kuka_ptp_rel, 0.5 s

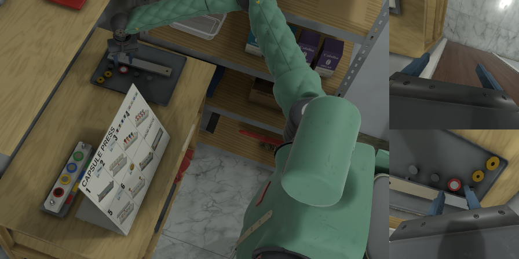R joints 87 66 -114 80 -86 62 -109, 772 -660 68, 0 0 -100, 84 54 0, 45. L joints 68 38 -68 85 -108 96 -137, 888 231 208, 0 0 -100, 0 100 0, 110. Torso joints 774. Base. Camera 287 568 1635, 7 -54 -84, -96 -27 10

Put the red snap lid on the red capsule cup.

R: PTP_REL {A1 -0.86, A2 -1.27, A3 -1.73, A4 -1.59, A5 0.97, A6 -2.38, A7 -0.54}
R: GRIP(45.9)
L: PTP_REL {A1 0.16, A2 -0.03, A3 0.06, A4 0.01, A5 0.10, A6 0.21, A7 0.03}
SET_torso({t1 -3.0})
